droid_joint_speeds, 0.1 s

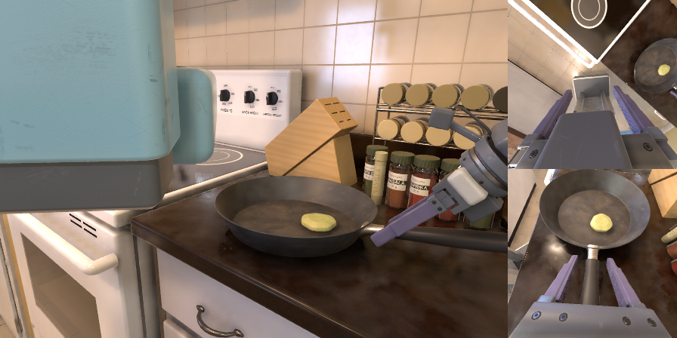R joints 84 62 97 40 57 20, 444 -514 959, 49 46 -74, 68 -73 0, 56. L joints -35 16 100 0 65 35, 608 -47 1252, 0 0 -100, 0 -100 0, 80. Torso joints 879. Camera 32 -274 1176, 96 -9 -28, -10 -100 0

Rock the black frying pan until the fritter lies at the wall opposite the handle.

[0.00, 0.00, 0.00, 0.00, 0.00, 0.00, 0.30, 0.00, 0.00, 0.00, 0.00, 0.00, 0.00, 0.00, 0.000]
